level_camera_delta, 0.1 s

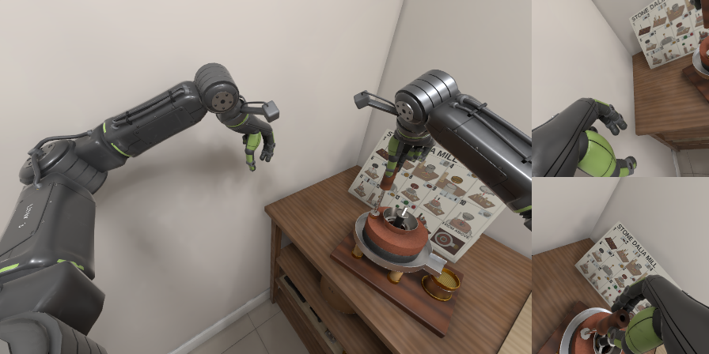R 308 295 444, 0 100 1, 66 0 75, 18, tips 15 29 124, 24 62 125, 6 62 125, -10 43 56, -22 42 51. L -17 293 477, -1 100 0, -55 -1 -84, 40, tips 15 -19 125, 24 -74 125, 6 -74 125, -10 -40 66, -22 -39 59. Base. Head 28 36. Camera 620, 0 58 81, 100 0 0

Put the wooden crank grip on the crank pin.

R501503500501500500485t501508498i499496498m500497499r500500500l500500501 L500500500500500500500t500500500i500500500m500500500r500500500l500500500 B500500500
